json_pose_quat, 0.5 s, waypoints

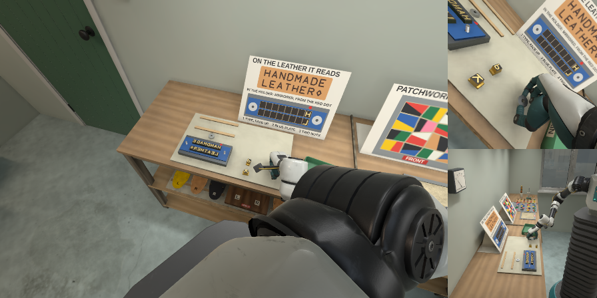R 233 -449 24, 0 0 -100, 77 -64 0, 11, tips 18 27 107, 18 64 109, 6 44 65, -9 41 58, -21 40 53. Base. Head -38 55. Camera 45 -51 739, 45 -36 -82, -62 -78 0
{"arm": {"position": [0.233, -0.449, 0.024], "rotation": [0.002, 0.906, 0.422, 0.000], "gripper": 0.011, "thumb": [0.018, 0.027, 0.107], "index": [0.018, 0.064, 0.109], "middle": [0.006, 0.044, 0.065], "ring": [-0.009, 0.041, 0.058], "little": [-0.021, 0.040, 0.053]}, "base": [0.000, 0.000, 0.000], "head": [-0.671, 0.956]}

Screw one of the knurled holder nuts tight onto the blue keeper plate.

{"arm": {"position": [0.304, -0.408, 0.063], "rotation": [0.000, 0.906, 0.422, 0.003], "gripper": 0.000, "thumb": [0.018, 0.032, 0.104], "index": [0.019, 0.055, 0.105], "middle": [0.006, 0.045, 0.063], "ring": [-0.010, 0.041, 0.057]}}
